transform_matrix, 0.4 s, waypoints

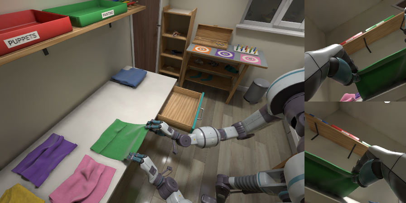R 693 -60 879, 97 11 -24, 24 -1 97, 0, tips 20 50 153, 30 65 155, 6 63 154. L 692 161 876, 97 -11 -23, -24 -1 -97, 0, tips 22 -46 154, 30 -63 155, 5 -59 153. Base. Camera 462 468 1649, 27 -68 -68, -91 -40 4
right matrix: -0.101 0.241 0.965 0.693 0.994 -0.015 0.108 -0.060 0.040 0.970 -0.238 0.879; gripper: 0.000; thumb: 0.020 0.050 0.153; index: 0.030 0.065 0.155; middle: 0.006 0.063 0.154
left matrix: -0.107 -0.237 0.966 0.692 -0.994 -0.010 -0.112 0.161 0.036 -0.971 -0.235 0.876; gripper: 0.000; thumb: 0.022 -0.046 0.154; index: 0.030 -0.063 0.155; middle: 0.005 -0.059 0.153
base: 0.000 0.000 0.000

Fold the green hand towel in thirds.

right matrix: -0.100 0.289 0.952 0.713 0.994 -0.016 0.109 -0.060 0.047 0.957 -0.285 0.942; thumb: 0.026 0.086 0.136; index: 0.028 0.037 0.143; middle: 0.007 0.052 0.148
left matrix: -0.105 -0.289 0.952 0.711 -0.994 -0.009 -0.112 0.161 0.041 -0.957 -0.286 0.939; thumb: 0.027 -0.087 0.135; index: 0.028 -0.036 0.142; middle: 0.007 -0.049 0.147
